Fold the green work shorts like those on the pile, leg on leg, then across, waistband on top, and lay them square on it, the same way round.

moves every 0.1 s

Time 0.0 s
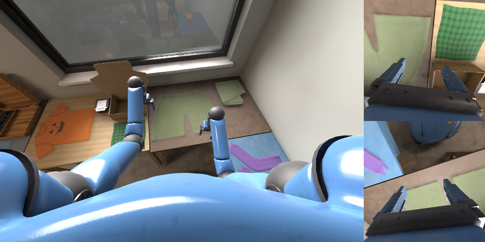C560 R545683334500600500400500496094e555649258 L441671374500600500400500496094e445633297

hold
R500500500500492500500
R500500500500478500500
R500500500500465500500
R500500499500456500500
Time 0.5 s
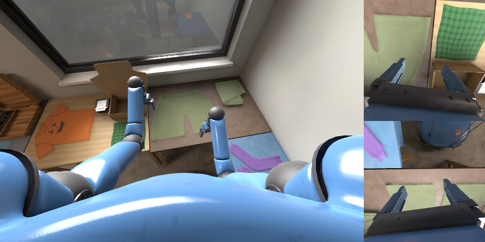C560 R545683334500600500409500457094e555649258 L441671374500600500400500496094e445633297

R500499499500450500500
R500499500500447500500
R500500500500450500500
R500500500500455500500
R500500500500465500500
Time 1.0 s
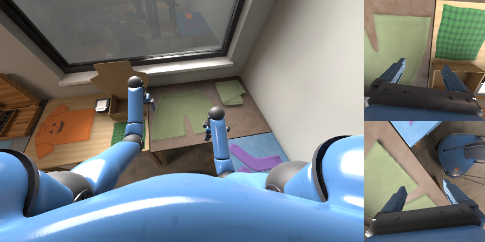C560 R545683334500600500478500402094e555649258 L441671374500600500400500496094e445633297

R500500500500476500500
R500500499500487500500
R500499499500495500500
hold
hold
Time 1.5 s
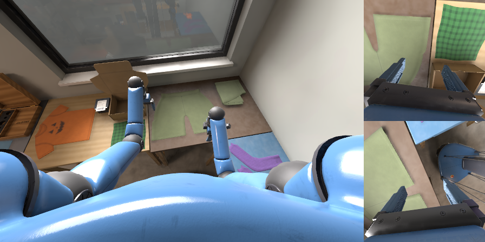C560 R545683334500600500496500400094e555649258 L441671374500600500400500496094e445633297

R499500501500501500466 L499499500500500500466
R492499501500503500500 L496498500501499500500
R484499502500506500500 L492496501501498500500
R478499503500509500500 L489495502501497500500
R475498503500511500500 L487494502501497501500
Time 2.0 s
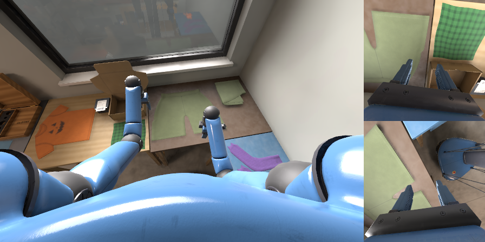C560 R538682335500600500485500401060e554649260 L437669374500600501400500492060e444633297

R472497503500512500500 L486493503502497501500
R469498504500512500500 L485493503502496500500
R466498504500513500500 L483492503502496500500
R465497504500515500500 L482492503502496501500
R463496505500515501500 L482492503502495501500
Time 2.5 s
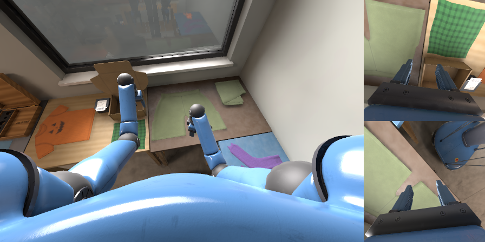C560 R520681337501600500460500408060e549648266 L428665376498600505401499485060e441632298

R461496505500516501500 L481491504503495501500
R460497505500516500500 L480491504503496501500
R459497505500516500500 L479491503503495501500
R459496505501517501500 L480491504503495501500
R459496505501517501500 L480490504502495501500
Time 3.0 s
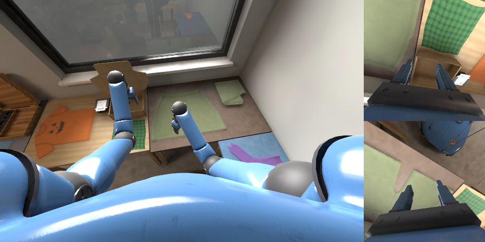C560 R497679340500600500433500426060e540644275 L417660378496599510403499476060e436631299

R459497505500517500500 L480490504502495500500
R459497505500517500500 L480491504503495500500
R460497505500517501500 L480491504503495501500
R461497505500516501500 L480491503502495501500
R462496504500515500500 L481491503502496501500
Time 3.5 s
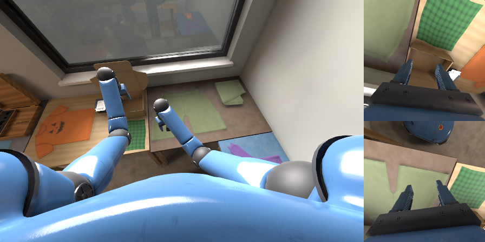C560 R475678343501600500413500450060e527638283 L406655380494599514406499466060e431628301

R464496504500515500500 L482492503502496501500
R467497504500514501500 L484492503502496501500
R469498504500513501500 L485493503502496500500
R471498503500512500500 L486494502502496500500
R474497503501510500500 L487494502502497501500
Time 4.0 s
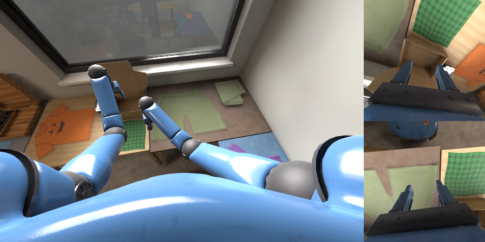C560 R457677345501600499404501474060e515629289 L398651382492598517409500460060e427625302

R477497503501509501500 L489494502502497501500
R482498502500508501500 L491495501
R490499501 L495497501501499500500
hold
hold
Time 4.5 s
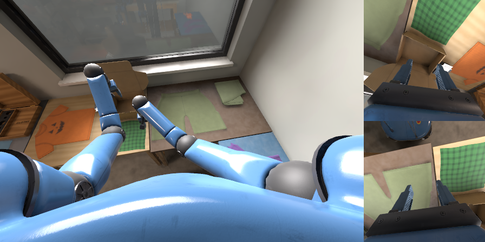C560 R450676346500600500402500482060e509624292 L394650383491598519410500457060e426624303

hold
hold
hold
R500503500e500503500 L500503499e500503500
R500508500e500509500 L500509499e500509500
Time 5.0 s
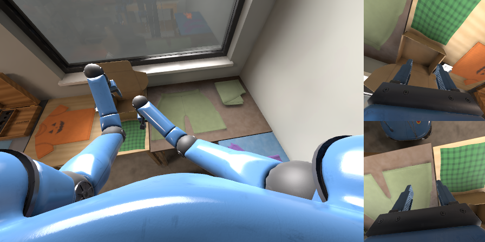C560 R450676346500600500402500482060e509624292 L394650383491598519410500457060e426624303

R500514500e500515500 L500515500e500515501
R500520500e500519500 L500519500e500519501
R500524500e500521500 L500524500e501521500
R500525500e500521499 L500525500e501521499
R500522499e500520500 L500522500e500520500
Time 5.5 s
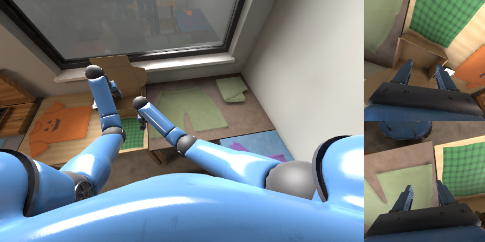C560 R450678346500600500402500482060e509623292 L394652383491598519410500457060e426624302

R500520499e500520500 L501519500e500519501
R500518500e500520500 L501517499e500519501
R500518500e500520500 L500518499e500519501
R500519500e500520500 L500519500e500519501
R500520500e500520500 L500520500e500519501
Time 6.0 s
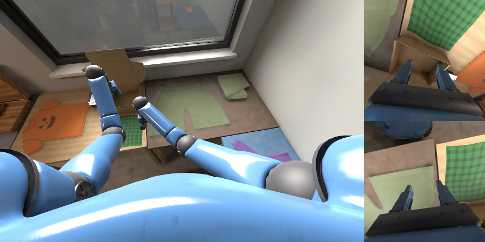C560 R450678346500600500402500482060e509623292 L394652383491598519410500457060e426624303

R500519500e500520500 L500519500e500519501
R500518500e500520500 L500519500e500519501
R501519499e500520500 L500519500e500520501
R501520499e500520500 L500519499e500520500
R500519500e500520500 L500519499e500519500
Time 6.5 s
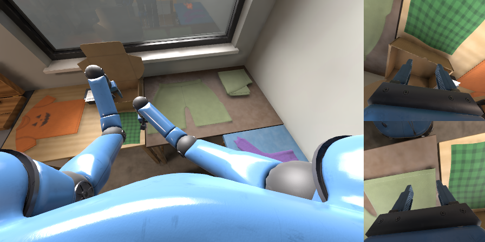C560 R450678346500600500402500482060e509623292 L394652383491598519410500457060e426624303

R500518500e500520500 L501518500e500519501
R500515500e500520500 L501515500e500518502
R500510500e500515500 L500509500e499514502
R500503500
hold
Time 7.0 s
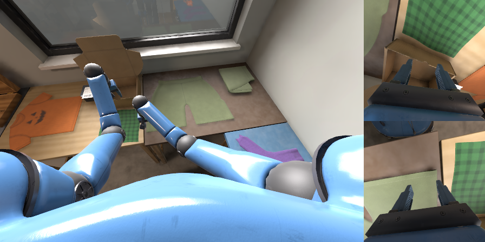C560 R450676346500600500402500482060e509624292 L394649383491598519410500457060e426624303

hold
hold
hold
hold
R500501500
R500502500
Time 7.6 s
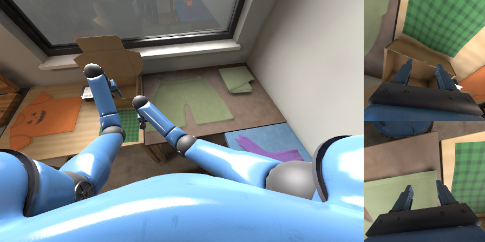C560 R450676346500600500402500482060e509624292 L394650383491598519410500457060e426624303

R499503500
R499504500
R499505500
R500505500
R500504500
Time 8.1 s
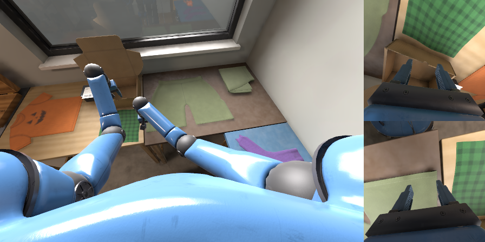C560 R450679346500600500402500482060e509624292 L394650383491598519410500457060e426624303

R500505500
R499505500
R499505500
R499505500
R500506499
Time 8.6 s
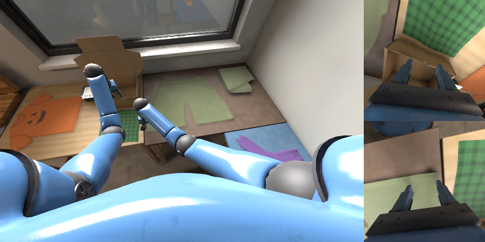C560 R450682346500600500402500482060e509623292 L394650383491598519410500457060e426624303

R500506499
R500505500
R500505500
R500505500
R500505500
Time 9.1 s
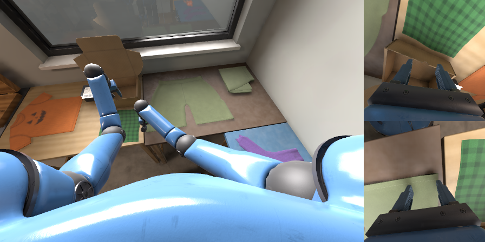C560 R450685346500600500402500482060e509623292 L394650383491598519410500457060e426624303

R500505500
R500506500
R500506500
R500505500
R500500500
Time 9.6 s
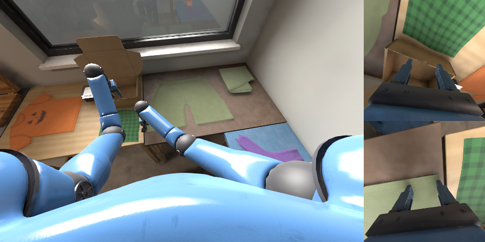C560 R449687346500600500402500482060e508623293 L394650383491598519410500457060e425625303

hold
R500501500
hold
hold
hold
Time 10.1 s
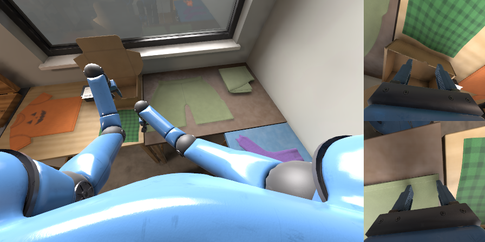C560 R449687346500600500402500482060e508623292 L394650383491598519410500457060e426625303

hold
R500502499500501500500
hold
R501503499500500500500
hold
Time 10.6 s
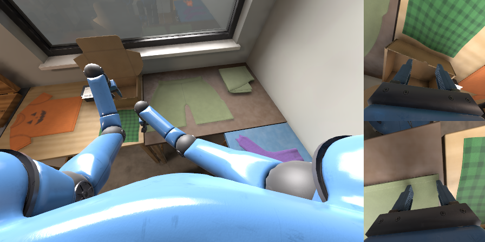C560 R449687346500600500402500483060e508623292 L394650383491598519410500457060e426624303

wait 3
R500503499500500500490
R500503499500500500490
R501502499500500500490
hold
R500503500499500500490
R500503500499500500490
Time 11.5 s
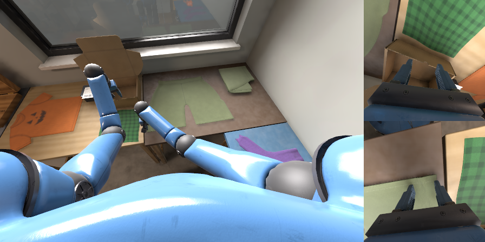C560 R449687346501600500402501483051e508623292 L394650383491598519410500457060e425624303

R500503500500500501490
R500502499500500501490
hold
R500503499
hold
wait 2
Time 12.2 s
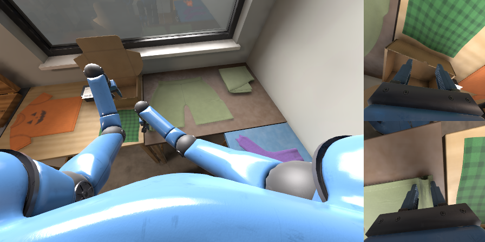C560 R450687346500600501401500483033e508624292 L394650383491598519410500457060e426625303

R499503499500500500503
hold
hold
hold
hold
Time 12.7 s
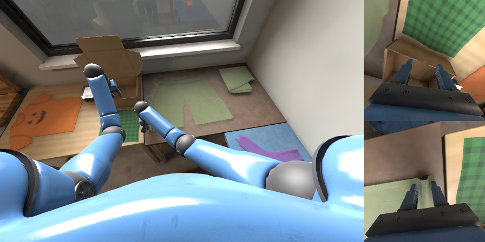C560 R449687346500600501401500483036e508623292 L394650383491598519410500457060e426625303

R501503499499500500497
hold
R500503499500500500496
R500503499500500500509
hold
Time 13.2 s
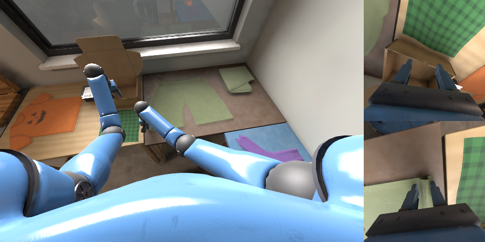C560 R449687346501600501401501483033e508623292 L394650383491598519410500457060e425624303

hold
R501503499499500500490
R501503500499500500490
R501503500500500500490
hold
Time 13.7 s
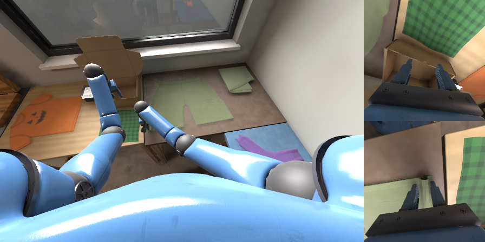C560 R449687346501600501401501483026e508623292 L394650383491598519410500457060e426624303

R500502499500500500490
R500503499500500501490
R500503499500500501490
R500503499499500500492
R500503499499500500493
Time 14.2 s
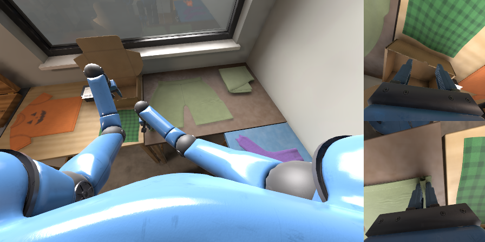C560 R449687346500600500401500483012e508623292 L394650383491598519410500457060e425625303

R500503499500499500494
R500503499500499500494
R500503499500500500494
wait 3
R500502499
hold
hold
R500496500499500500500
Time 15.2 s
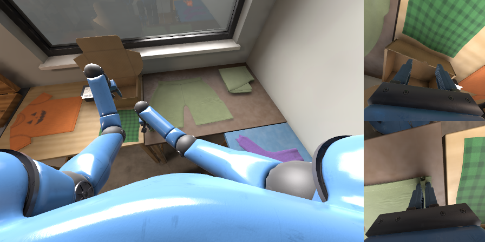C560 R450687346500600501401500483011e509624292 L394650383491598519410500457060e426624303

R501490500
R502486501
R504483501
R505481502500499500500
R506481502
